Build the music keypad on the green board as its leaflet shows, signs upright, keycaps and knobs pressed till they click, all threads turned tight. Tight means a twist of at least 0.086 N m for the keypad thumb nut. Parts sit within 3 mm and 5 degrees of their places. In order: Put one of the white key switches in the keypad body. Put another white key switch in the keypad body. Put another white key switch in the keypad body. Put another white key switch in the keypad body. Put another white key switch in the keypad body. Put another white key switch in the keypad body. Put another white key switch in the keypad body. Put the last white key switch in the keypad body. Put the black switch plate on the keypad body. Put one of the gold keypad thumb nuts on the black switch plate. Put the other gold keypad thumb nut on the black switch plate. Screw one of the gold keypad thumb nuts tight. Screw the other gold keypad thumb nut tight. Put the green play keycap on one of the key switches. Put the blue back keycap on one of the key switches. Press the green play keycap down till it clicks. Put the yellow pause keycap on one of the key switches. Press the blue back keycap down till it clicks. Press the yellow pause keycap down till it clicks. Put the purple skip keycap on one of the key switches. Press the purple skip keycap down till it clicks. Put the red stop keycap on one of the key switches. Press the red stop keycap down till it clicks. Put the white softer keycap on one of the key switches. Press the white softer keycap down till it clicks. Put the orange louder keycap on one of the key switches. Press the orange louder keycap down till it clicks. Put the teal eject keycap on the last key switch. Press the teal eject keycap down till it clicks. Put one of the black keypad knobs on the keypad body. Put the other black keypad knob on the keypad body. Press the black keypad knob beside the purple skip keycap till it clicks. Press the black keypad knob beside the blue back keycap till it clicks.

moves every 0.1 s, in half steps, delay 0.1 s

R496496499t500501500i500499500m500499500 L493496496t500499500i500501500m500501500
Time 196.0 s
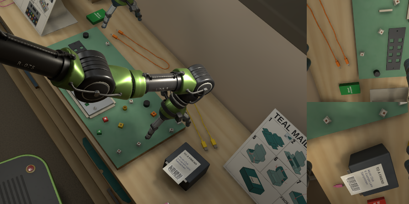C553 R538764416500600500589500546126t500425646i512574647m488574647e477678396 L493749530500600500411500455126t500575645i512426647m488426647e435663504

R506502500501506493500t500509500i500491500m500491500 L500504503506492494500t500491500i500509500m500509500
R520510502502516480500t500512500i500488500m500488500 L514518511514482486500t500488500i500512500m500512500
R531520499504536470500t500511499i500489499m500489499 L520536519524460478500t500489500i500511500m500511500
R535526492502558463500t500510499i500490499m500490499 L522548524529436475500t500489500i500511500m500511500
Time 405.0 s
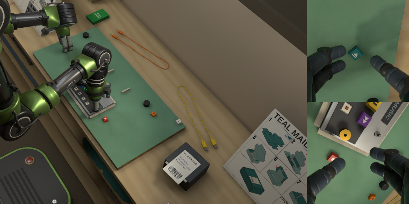C553 R480782454514596524516474595034t500474646i512525647m488525647e422718390 L433792532500600500449500586033t500526646i512476647m488476647e365718482

R510506477462400509500
R509510476474398505500
R508512474483392500500
R507510472490388497500
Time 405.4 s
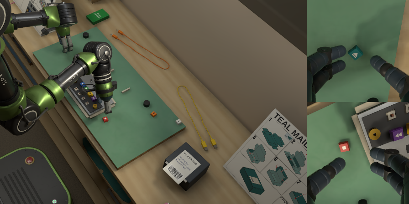C553 R482784450500600505458495591034t500474646i512525647m488525647e425718393 L433792532500600500449500586033t500526646i512476647m488476647e365718482

R507508472495390496500
R506518478499408496500
R505530484499432496500
R501536492500462497500
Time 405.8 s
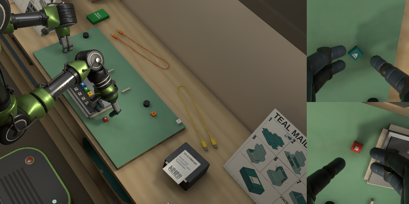C553 R484787445499600500410499544034t500474646i512525647m488525647e418718384 L433792532500600500449500586033t500526646i512476647m488476647e365718482

R499532496500482497500
R499520498
hold
hold
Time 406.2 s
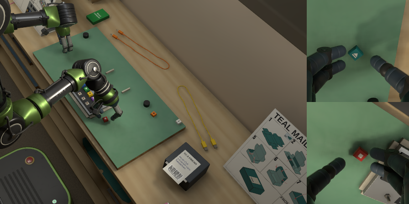C553 R484792445500600500405500533034t500474646i512525647m488525647e417718383 L433792532500600500449500586033t500526646i512476647m488476647e365718482

hold
R496512498t500505500i500496500m500496500
R496524501i500495500m500495500
R496528501t500505500i500495500m500495500
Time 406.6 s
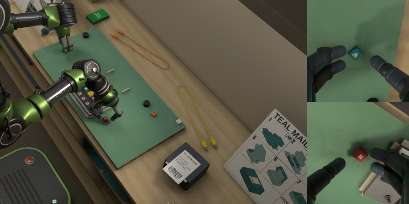C553 R484793445500600500406501533030t500476646i512523647m488523647e417718383 L433792532500600500449500586033t500526646i512476647m488476647e365718482

R497524500t500505500i500495500m500495500
R499516498t500505500i500495500m500495500
Rt500505500i500495500m500495500
Rt500505500i500495500m500495500
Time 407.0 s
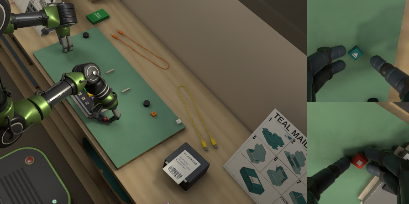C553 R484797445501600500406501533018t500482646i512517647m488517647e417718383 L433792532500600500449500586033t500526646i512476647m488476647e365718482

R497502500501500502500t500505500i500495500m500495500
Rt500501500i500495500m500499500
Rt500503499i500499499m500498499
Rt500506497i500497498m500496498
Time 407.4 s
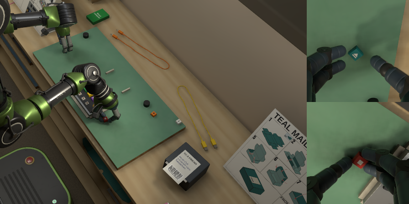C553 R484797445500600500406500533014t500483646i512513647m488515647e417718383 L433792532500600500449500586033t500526646i512476647m488476647e365718482

hold
R497496500t500506498
R497488500
R499474498i500496499
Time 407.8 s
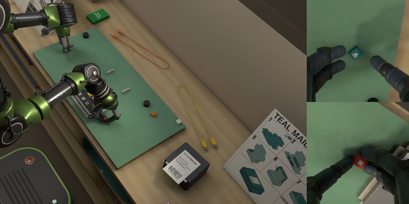C553 R484797445500600500406500533012t500484645i512514646m488514646e417718383 L433792532500600500449500586033t500526646i512476647m488476647e365718482

R496462501m500496499
R486448511500498500500
R470442527500496500500
R447454552500492500500
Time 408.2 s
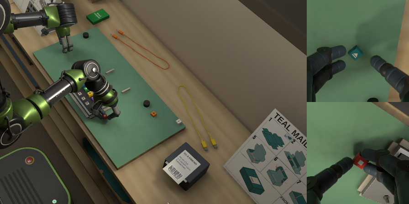C553 R483791445500600500405500533012t500485645i512514647m488514647e417718382 L433792532500600500449500586033t500526646i512476647m488476647e365718482

R423474575500488500500
R410490590500484500500
R405498596500484500500
R404498599501484502500
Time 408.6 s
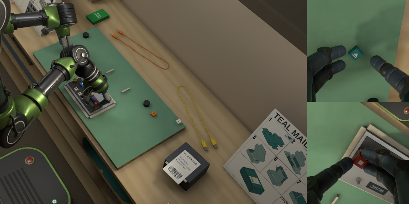C553 R471785458501600500403501526012t500485645i512514647m488514647e420718385 L433792532500600500449500586033t500526646i512476647m488476647e365718482

R406500595501484502500
R421508579501486502500
R440518557
R466516531500494503500
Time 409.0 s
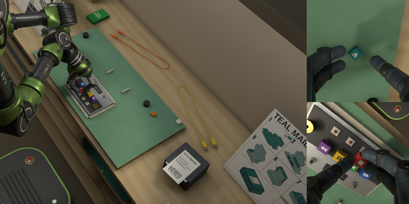C553 R456786474501600500401501517012t500485645i512514647m488514647e422718393 L433792532500600500449500586033t500526646i512476647m488476647e365718482

R484508515
R495502504
hold
hold
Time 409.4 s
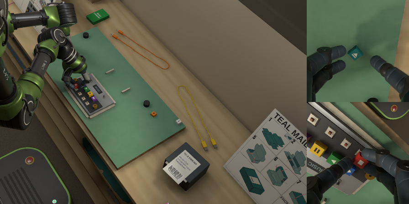C553 R453788477500600500401500515012t500485645i512514647m488514647e423718395 L433792532500600500449500586033t500526646i512476647m488476647e365718482

hold
hold
hold
R499502498502504499500
R499506498502508499500
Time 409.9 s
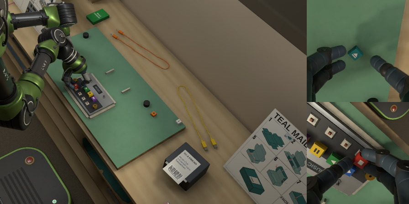C553 R453788477500600500401500515012t500485645i512514647m488514647e423718395 L433792532500600500449500586033t500526646i512476647m488476647e365718482

R499508498
R499510498
R499510498
R499510498
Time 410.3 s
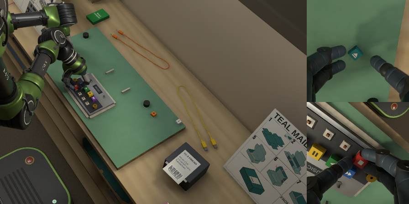C553 R453790477500600501402500519012t500485645i512514647m488514647e423718396 L433792532500600500449500586033t500526646i512476647m488476647e365718482

hold
Rt500503500i500497499
R499502498
Rt500504499
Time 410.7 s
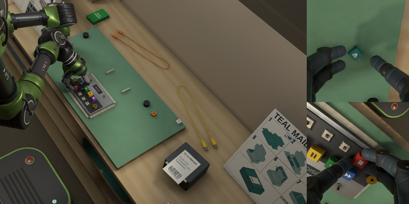C553 R453791477500600501402500519013t500484646i512514647m488514647e423718396 L433792532500600500449500586033t500526646i512476647m488476647e365718482

Rt500505498i500496499
R499500498
Rm500495498
hold
hold
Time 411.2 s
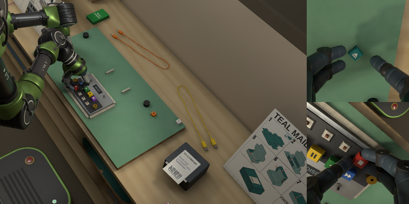C553 R453791477500600501402500519013t500484646i512514647m488514646e423718396 L433792532500600500449500586033t500526646i512476647m488476647e365718482

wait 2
Rt500503499i500498499m500497499
R499498498t500501500i500499500m500499500
Rt500499500i500501500m500501500
Rt500498500i500503500m500502500
Rt500498500m500502500
Rt500498500
Rm500501500
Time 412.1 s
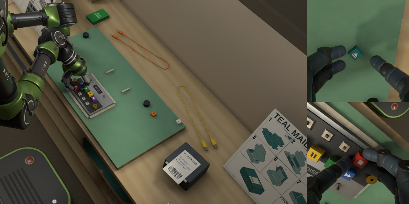C553 R453790477500600501402500519016t500483646i512516647m488516647e423718396 L433792532500600500449500586033t500526646i512476647m488476647e365718482

Rt500498500
R500498500t500498500
hold
R500494500t500497501
